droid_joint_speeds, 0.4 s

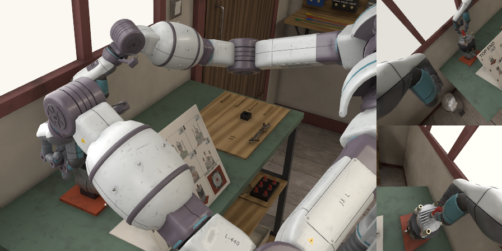R joints 81 18 -57 81 51 -73 18, 838 70 309, 2 3 -100, 83 56 3, 4, tips 22 42 153, 23 78 154, 9 55 79. L joints 57 64 -19 98 80 -83 -11, 678 474 401, 0 0 -100, -87 50 0, 0, tips 29 -55 100, 26 -61 154, 8 -55 93. Torso joints 540. Base. Camera 178 1207 1038, 25 -82 -51, -95 -31 3

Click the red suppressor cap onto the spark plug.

[-0.01, 0.00, 0.00, 0.00, -0.01, 0.01, 0.00, 1.00, 0.000, 0.000, 0.000, 0.000, 0.000, 0.000, 0.000, 0.000, 0.000, 0.00, 0.00, 0.00, 0.00, 0.00, 0.00, 0.00, 1.00, 0.000, 0.000, 0.000, 0.000, 0.000, 0.000, 0.000, 0.000, 0.000, 0.000, 0.000, 0.000, 0.000]
